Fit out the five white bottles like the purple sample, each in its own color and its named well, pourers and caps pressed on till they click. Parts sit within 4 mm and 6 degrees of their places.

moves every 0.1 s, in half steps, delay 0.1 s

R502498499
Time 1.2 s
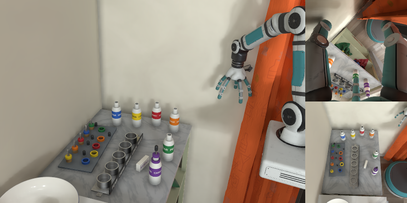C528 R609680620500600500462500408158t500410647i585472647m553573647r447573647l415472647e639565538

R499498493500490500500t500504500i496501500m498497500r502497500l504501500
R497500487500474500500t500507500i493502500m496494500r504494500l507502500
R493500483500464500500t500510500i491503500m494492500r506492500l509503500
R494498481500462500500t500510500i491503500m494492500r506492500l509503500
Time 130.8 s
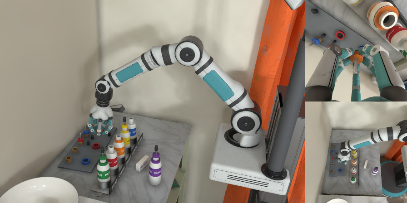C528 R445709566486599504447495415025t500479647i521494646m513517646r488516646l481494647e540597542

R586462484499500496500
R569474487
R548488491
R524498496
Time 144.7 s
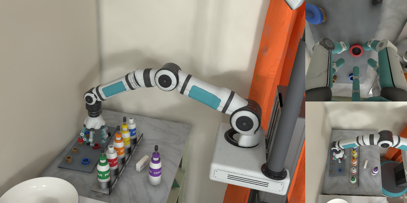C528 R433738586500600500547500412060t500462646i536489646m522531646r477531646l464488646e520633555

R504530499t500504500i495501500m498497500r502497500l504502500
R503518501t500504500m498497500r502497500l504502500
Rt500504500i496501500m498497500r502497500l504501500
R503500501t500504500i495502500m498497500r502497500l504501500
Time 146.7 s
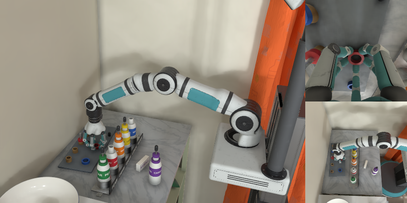C528 R433745586500600500547500412034t500476646i523493646m515520646r484521646l476492646e519636555

R503474501i487504494r507490495
R503450501m493491495l514503494
R503424498t500509496
R506406491r508490494l514503493
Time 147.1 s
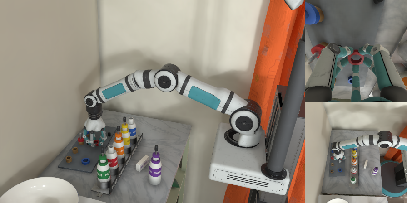C528 R433738586500600500547500412034t500476646i522493646m515520646r484521646l476492646e520633555

R514402478i486504494
R522406465t500510496i485504493m492490494r509489494l515504493
R534416450
R540428438
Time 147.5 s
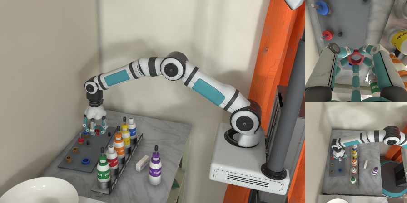C528 R436718580499600500547501412034t500476646i522493646m515520646r484521646l476492646e526618551

R543440429
R545446425
R546448422
R546448422
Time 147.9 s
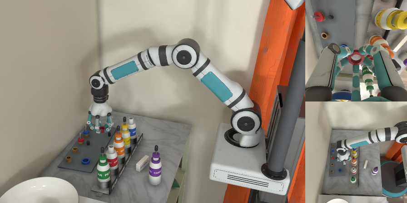C528 R446705564499600500547501412034t500476646i522493646m515520646r484521646l476492646e535602543

R548454421
R549466423t500510495m491490494r508488493l516503492
R543502432
R532538448
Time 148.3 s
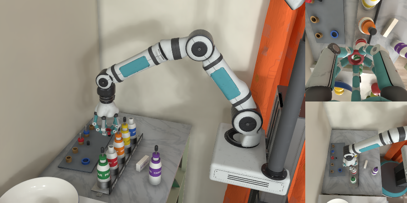C528 R455697546499600501547501412034t500476646i522493646m515520646r484521646l476492646e546590534

R520550472
R509542492
R503522501
hold
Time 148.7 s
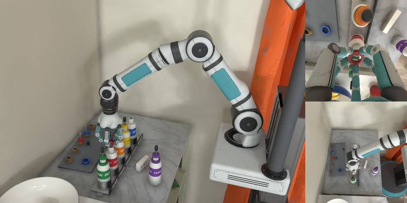C528 R459707541500600500547500412034t500476646i522493646m515520646r484521646l476492646e546590532

hold
R503498501
R504504499
R506508498503500501500
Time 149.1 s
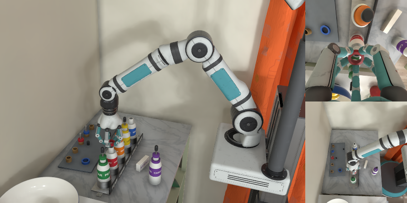C528 R459707541500600500547500412034t500476646i522493646m515520646r484521646l476492646e545591532

R506508498
R504508499
R504508502
R502508503
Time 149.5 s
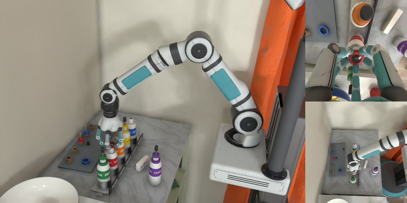C528 R459710540500600501547501412034t500476646i522493646m515520646r484521646l476492646e545591532

R501508502
R503510501
R503510501
R503508501
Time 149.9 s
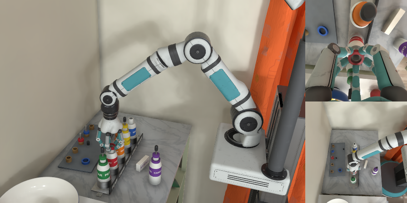C528 R459712540500600501547501412034t500476646i522493646m515520646r484521646l476492646e544592532

R503508501
R504510502
R502510503
R501508502
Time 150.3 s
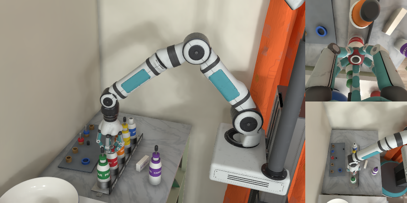C528 R459714540500600501547501412034t500476646i522493646m515520646r484521646l476492646e543593532

R503508501
R503508501
R503506501
hold
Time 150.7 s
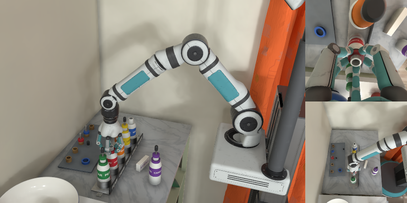C528 R459717540500600501547501412034t500476646i522493646m515520646r484521646l476492646e542593532

R504500502
hold
Rm492490494r509489494l516502493
Rt500506497i491502496m495494497r505494497l509501496
R503498501t500501500i499500500m500499500r500499500l501500500
R503496501t500499500i501500500m500501500r499500500l499500500
Rm500501500r500501500
Rt500499499i501500499m500501499r500501499l500500499
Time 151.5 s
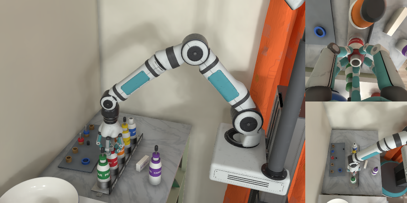C528 R459717540500600501547501412037t500474647i524492647m516522646r483522646l474492647e542594532

R501496502m501501500l499500500
R501484502t500496500i504498500m503504500r498503500l496499500
R504460502t500493500i508497500m504506500r496506500l493498500
R499434506r496505501l495498500
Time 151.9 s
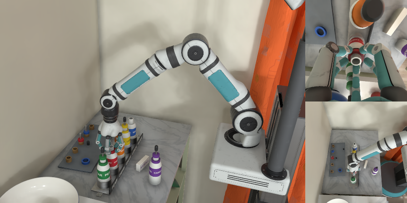C528 R459715540500600501547501412042t500472646i526492646m517524646r482524646l472491647e542593532

R490414514t500496500m502502500r498503500
R476422531501504504500
R455456558501508509500r501500500
R439494574502508511500
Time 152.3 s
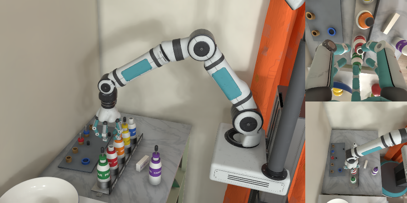C528 R455699545497600502545503411052t500466646i532489646m520527646r479528646l468490647e547589532

R434522577502508513500
R436534576502510513500
R439538576503510515500
R437540575503510515500
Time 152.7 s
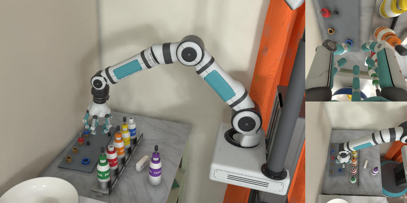C528 R440704562489599504539508408051t500466646i532489646m520527646r480528646l468490647e539597539

R437538575503510515500
R436540576503508515500
R436540576503508515500
R438544572502510513500
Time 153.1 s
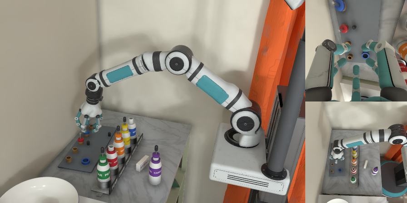C528 R425713578480598506531513406051t500466646i532489646m520527646r480528646l468490647e530610547

R443548569504508512500
R454550553502504511500
R474546533
R489534515
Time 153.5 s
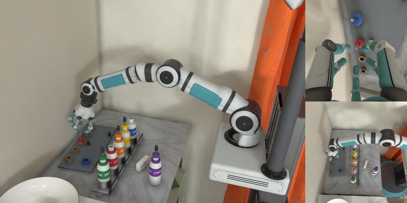C528 R413723592473596508526516405051t500466646i532489646m520527646r480528646l468490647e522627554

R496516505
hold
hold
R503520498i499500500l501500500
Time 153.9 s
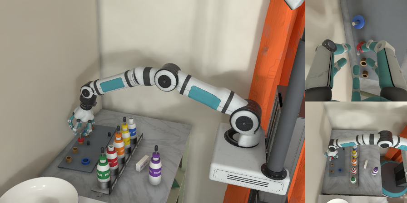C528 R412727593473596509526516405051t500466646i532489646m520527646r480528646l468490647e520632555

R503544498t500504500i496501500m498498500r502497500l504501500
R504556499
R503550501t500504500i496502500m498497500r502497500l505502500
R503538501t500504500i496502500m498497501r502497500l505502500
